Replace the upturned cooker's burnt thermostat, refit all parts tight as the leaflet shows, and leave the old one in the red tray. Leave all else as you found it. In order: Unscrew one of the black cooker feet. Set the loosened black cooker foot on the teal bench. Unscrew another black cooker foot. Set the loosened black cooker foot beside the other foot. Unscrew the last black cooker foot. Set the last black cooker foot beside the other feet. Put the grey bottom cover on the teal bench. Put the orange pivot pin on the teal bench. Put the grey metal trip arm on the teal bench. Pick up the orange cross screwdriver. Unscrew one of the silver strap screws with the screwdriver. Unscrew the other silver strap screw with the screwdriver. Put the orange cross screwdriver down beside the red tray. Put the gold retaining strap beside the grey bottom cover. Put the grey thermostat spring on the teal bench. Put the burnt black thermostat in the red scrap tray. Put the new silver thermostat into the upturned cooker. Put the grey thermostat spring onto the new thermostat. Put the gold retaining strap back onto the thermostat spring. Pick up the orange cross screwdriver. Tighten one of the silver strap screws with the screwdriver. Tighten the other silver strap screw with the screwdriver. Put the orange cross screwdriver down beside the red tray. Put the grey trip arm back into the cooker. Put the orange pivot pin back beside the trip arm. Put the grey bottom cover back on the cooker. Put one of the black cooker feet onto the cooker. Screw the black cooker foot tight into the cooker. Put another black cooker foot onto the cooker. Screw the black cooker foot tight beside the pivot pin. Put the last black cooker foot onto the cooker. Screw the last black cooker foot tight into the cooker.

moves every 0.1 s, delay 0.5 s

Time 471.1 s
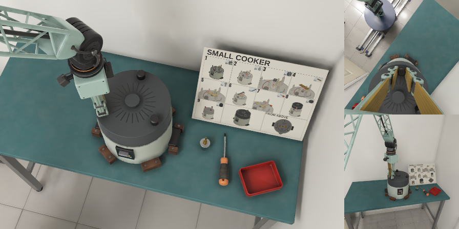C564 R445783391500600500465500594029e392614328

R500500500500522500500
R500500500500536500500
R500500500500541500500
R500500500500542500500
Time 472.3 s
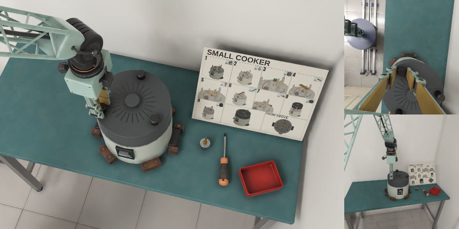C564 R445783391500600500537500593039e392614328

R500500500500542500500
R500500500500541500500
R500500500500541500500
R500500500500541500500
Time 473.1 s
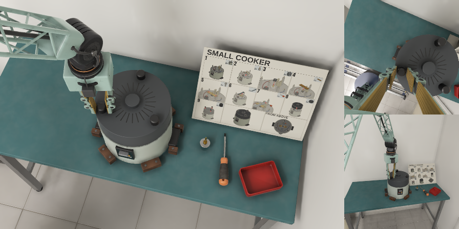C564 R445783391500600500600500495039e392614328

R501500500500541500500
R500500500500541500500
R500500500500541500500
R500500500500541500500
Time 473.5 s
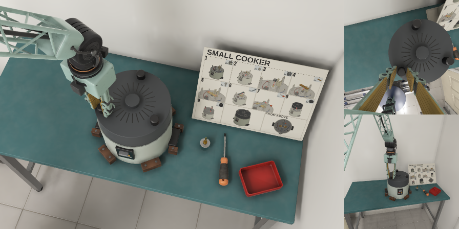C564 R444783391500600500578500438039e392614328

R500500500501541500500
R500500500501542500500
R500500500500541500500
R500500500500541501500
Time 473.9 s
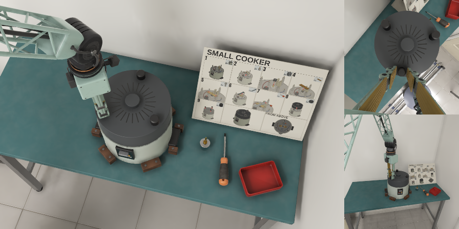C564 R445783391500600500528500404039e391614328

R500500500500541500500
R500500500500530500500
R499501501500514500500
R500500500
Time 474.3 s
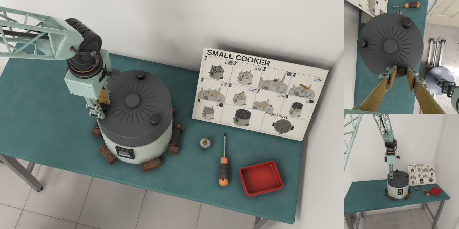C564 R445783391501600500467501406039e391614328

R500499500500500500461
R500500500500499500500
hold
hold
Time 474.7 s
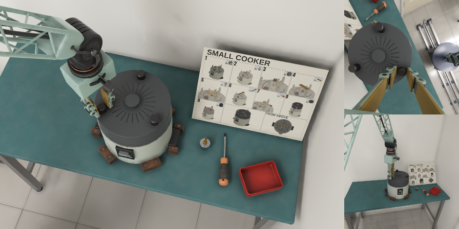C564 R444783391500600500426500433039e392614328

hold
hold
hold
R500500500500489500500
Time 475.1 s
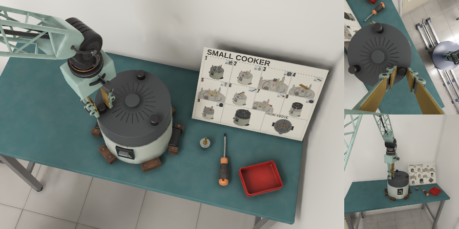C564 R444783391500600500425500434034e392614328

R500500500500473500500
R500500500500462500500
R500500500500459500500
R500500500500459500500
R500500500500459500500
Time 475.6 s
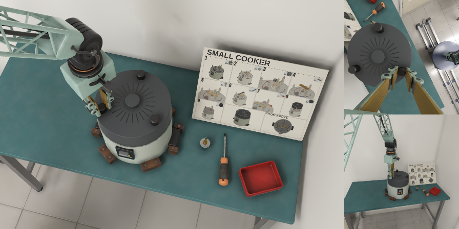C564 R445783391500600500425500433029e392614328

R500500500500459500500
R500500500500458500500
R500500500500458500500
R500500500500459500500
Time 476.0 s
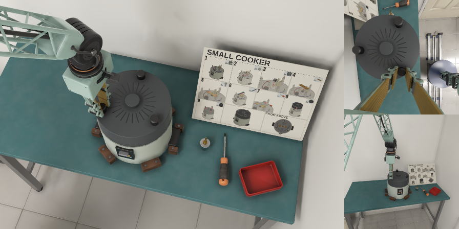C564 R445783391500600500466500406029e392614328

R500500500500459500500
R500500500500459500500
R500500500500459500500
R500500500500459500500
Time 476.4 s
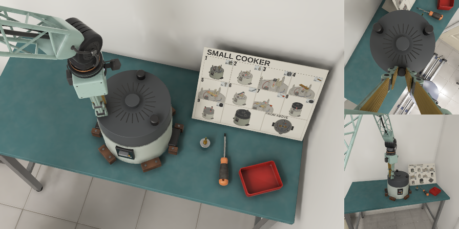C564 R445783391500600500527500404029e392614328

R500500500500459500500
R500500500500459500500
R500500500500459500500
R500500500500459500500
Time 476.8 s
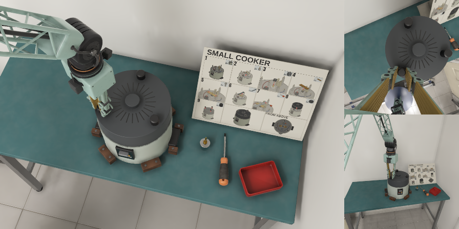C564 R445783391500600500578500437029e392614328

R500500500500459500500
R500500500500459500500
R500500500500458500500
R500500500500458500500
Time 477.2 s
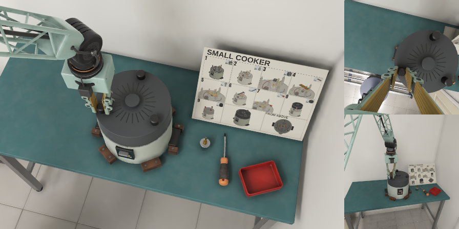C564 R445783391500600500600500493029e392614328

R500500500500459500500
R500500500500459500500
R500500500500459500500
R500500500500459500500
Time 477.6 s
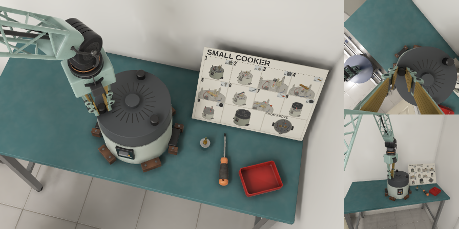C564 R445783391500600500585500552029e392614328

R500500500500459500500
R500500500500459499500
R500500500500459499500
R500500500499460500510
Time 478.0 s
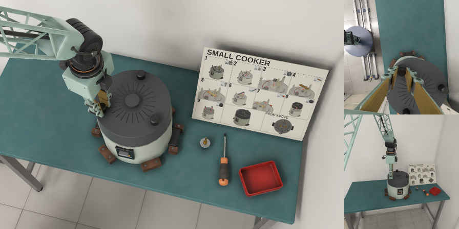C564 R445783391500600500539500592029e392614328

R500500500499474500500
R500500500500490500500
hold
hold
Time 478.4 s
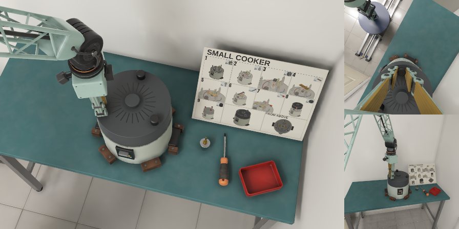C564 R445783391500600501478499598029e392614328

hold
R500500500500518500500
R500500500500535500500
R500500500500542500500
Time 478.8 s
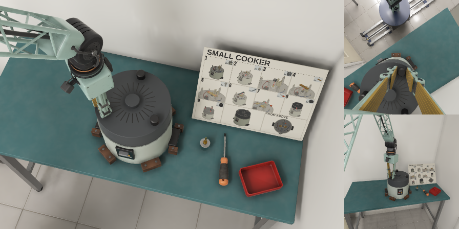C564 R445783391500600500443500582039e392614328

R500500500500541500500
R500500500500541500500
R500500500500541500500
R500500500500541500500
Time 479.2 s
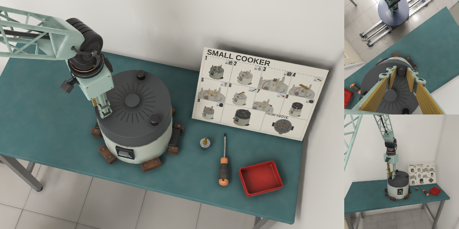C564 R445783391500600500451500587039e392614328

R500500500500541500500
R500500500500541500500
R499500500500541500500
R500500500500541500500
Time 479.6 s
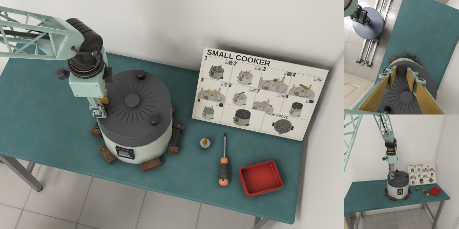C564 R445783391500600500511500599039e392614328

R500500500500541500500
R500500500500541500500
R500501500500542500500
R500500500500541500500
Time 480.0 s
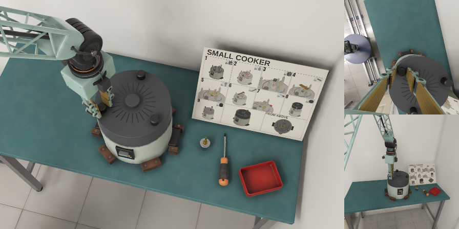C564 R445783391500600500566500575039e392614328

R500500500500541501500
R500500500500541500500
R500500500500541500500
R500500500500541500500
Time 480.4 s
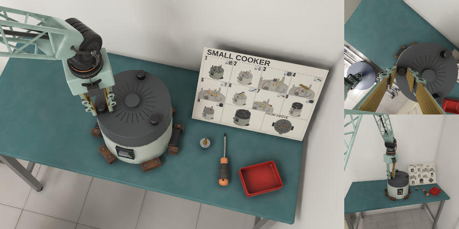C564 R445783391500600500597499523039e391614328

R500500500500541500500
R500500500500541500500
R500500500500541500500
R500500500501541500500
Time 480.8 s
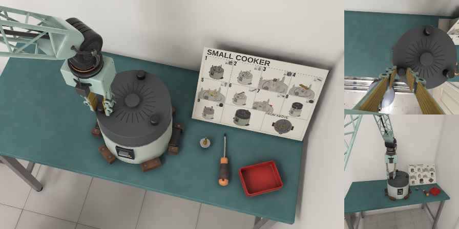C564 R445783391500600500592500462039e392614328

R500500500501541500500
R500500500500541500500
R500500500500541500500
R500501501500541500500
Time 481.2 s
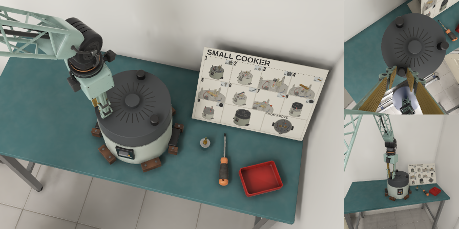C564 R445783391500600500553500415039e392614328

R500499500500541500500
R500500500500541500500
R500500500500535500500
R500500500500519500500
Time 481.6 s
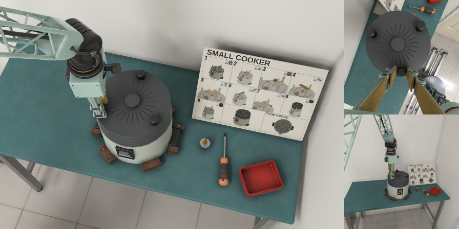C564 R445783391500600500494500400039e392614328

hold
hold
R500500500500499500461
hold
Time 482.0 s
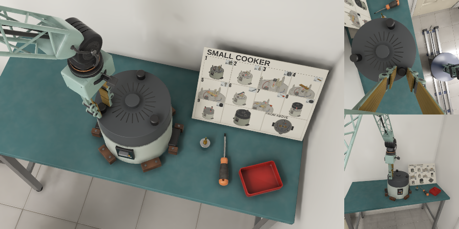C564 R445783391500600500438500422039e391614328

hold
hold
hold
hold
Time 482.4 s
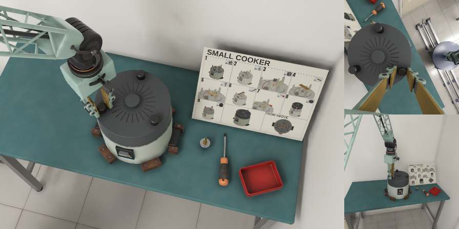C564 R445783391500600500425500434039e392614328

R500500500500494500500
R500500500500478500500
R500500500500464500500
R500500500500459500500
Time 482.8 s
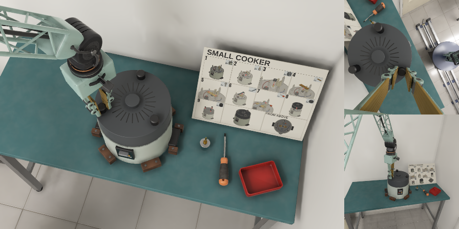C564 R445783391500600500426500433029e392614328

R500500500500459500500
R500500500500459500500
R500500500500459500500
R500500500500459500500
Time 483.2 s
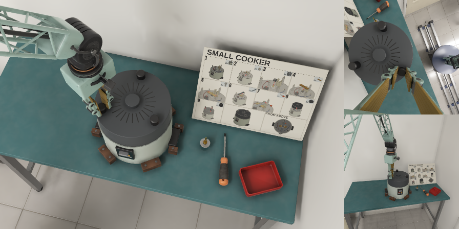C564 R445783391500600500436500423028e391614328

R500500500500459500500
R500500500500459500500
R500500500500459500500
R500500500500458500500
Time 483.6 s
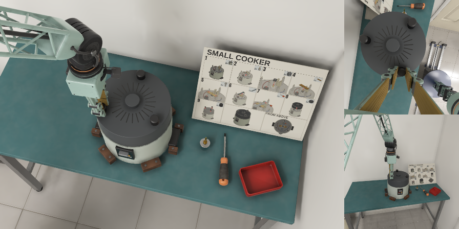C564 R445783391500600500492500400028e392614328

R500500500500458500500
R500500500500459500500
R500500500500459500500
R500500500500459500500
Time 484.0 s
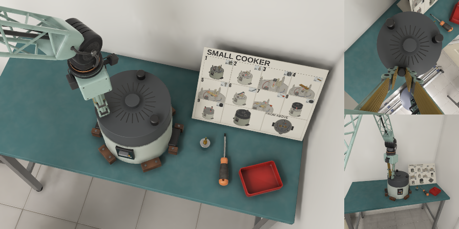C564 R445783391500600500551500414028e392614328

R500500500500459499500
R500500500500459500500
R500500500500459500500
R500500500500459499500
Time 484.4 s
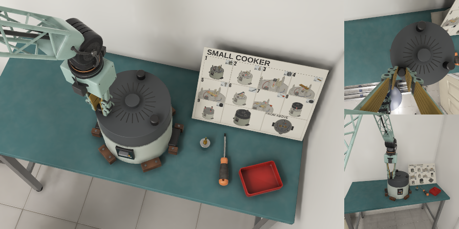C564 R445783391500600500591500459028e392614328

R500500500500459500500
R500500500500459500500
R500500500500458499500
R500500500500458499500
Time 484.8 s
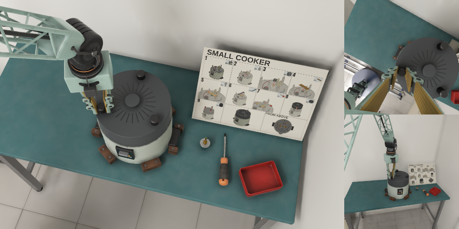C564 R445783391500600500598500519028e392614328

R500500500500459500500
R500501500500459500500
R500501500500459499500
R500501500500459500500
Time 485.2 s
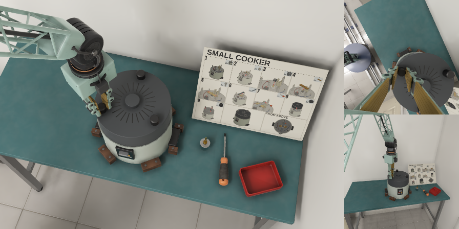C564 R445783391500600500569500573028e392614328

R500501500500459500500
R500501500500459500500
R500499500500470500500
R500497500500486500500
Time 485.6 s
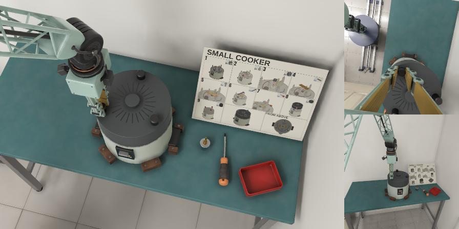C564 R445783391500600500514500599028e392614328

R500496500
R500498500
hold
hold
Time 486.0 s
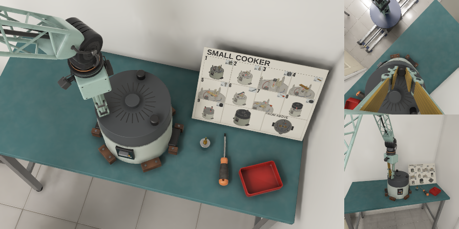C564 R445783391500600500454500589028e392614328

R500498500
R500488500
R500476500500502500500
R498461499500512500500
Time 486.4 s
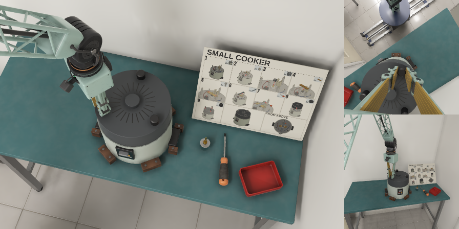C564 R445782391500600500443500582028e391613328

R496453499500525500500
R492450497500533501500
R487453495499537501500
R479460492499539501500
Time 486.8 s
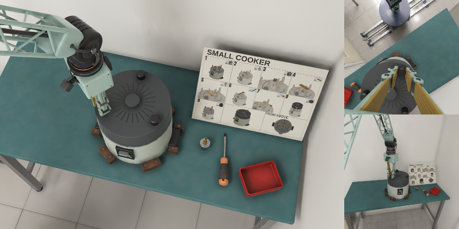C564 R445780391500600500443500582028e391612327

R471468490499538501500
R464484487499538501500
R460500486499538502500
R464519487499537502500
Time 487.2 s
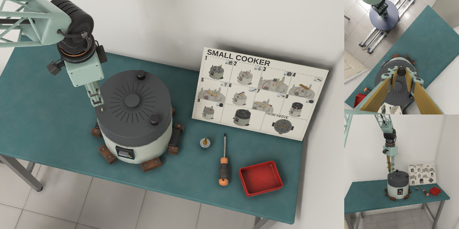C564 R443762391501600501472499596028e383604318

R471532489500537502500
R479543492500538502500
R483546494500539502500
R487547496500539501500
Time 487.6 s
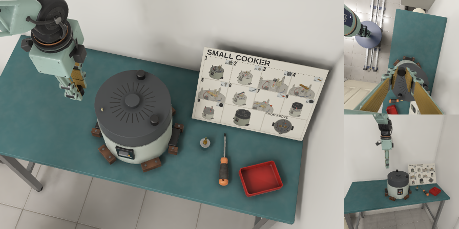C564 R431748387502600501528499596028e371596309

R490548496500539500500
R492548497501539500500
R494548498501539500500
R495548498501539499500
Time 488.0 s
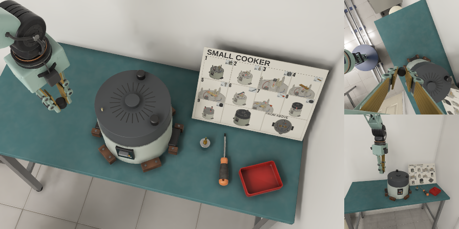C564 R419760382501600500575499566028e368596310

R495549498501540499500
R495549498501539500500
R497548499501539500500
R498549500501539500500
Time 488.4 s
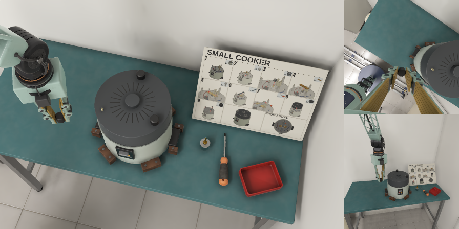C564 R414781381500600499599500513028e374603321

R498549500501539499500
R499549500501539499500
R499548499501539499500
R499548499501533500500
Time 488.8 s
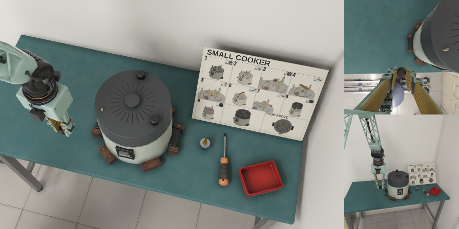C564 R412802380500600500590500456028e382613334

R499546500501523500500
R500537500501513499500
R500523500501505499500
R499510500
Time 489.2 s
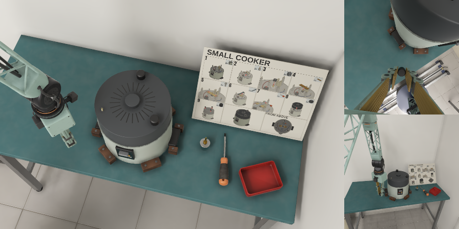C564 R411823380500600500550500413028e391627348

hold
hold
R500502500500500500514
hold
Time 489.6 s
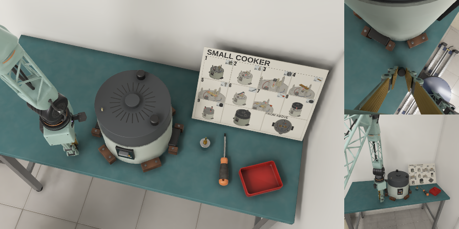C564 R411843380500600500515500401028e398642360

hold
hold
hold
hold
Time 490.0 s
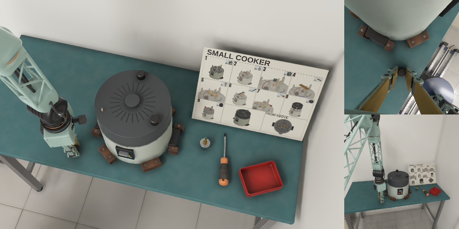C564 R411845380500600501514500401028e399644361

hold
R500485500
R500470500
R500456499
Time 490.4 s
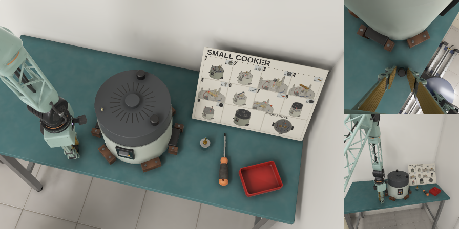C564 R411845380500600501514500401043e399645361

R501453501499500501503
R501448501499500501500
R502447502
R504447503499506500500
R505447504499513501500
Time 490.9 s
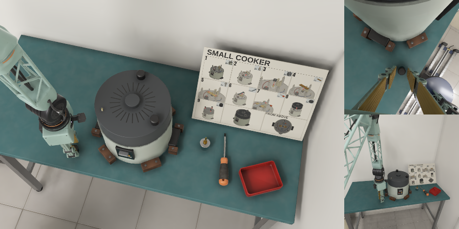C564 R411839379501600501514501401043e397639358

R507447505499522501500
R510448506499530501500
R512449508499533501500
R516450511500534501500
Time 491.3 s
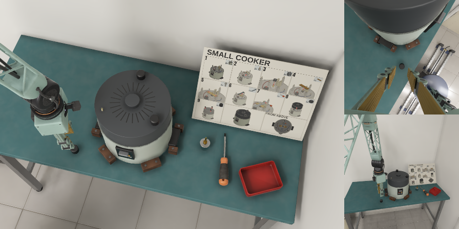C564 R412818380501600501514501401046e388623344

R521454515500534500500
R527459519499534501500
R534469524499534501500
R540479527500534500500
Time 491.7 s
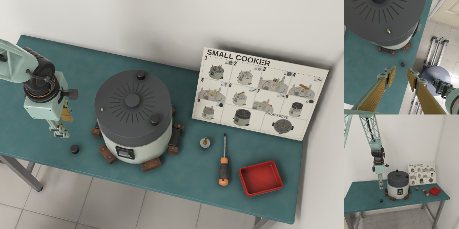C564 R414795382501600501484501401046e380610330

R543490530500534500500
R544497531500534500500
R546501532500534499500
R545501532501534498500
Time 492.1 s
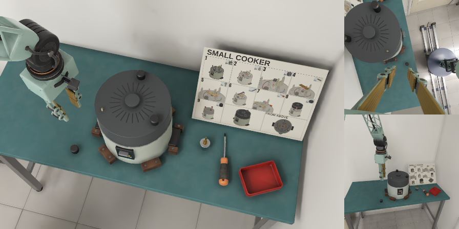C564 R423775387500600501439501421046e377604322

R546501532501534498500
R546502532501534498500
R545504531501534498500
R543508530502532498500
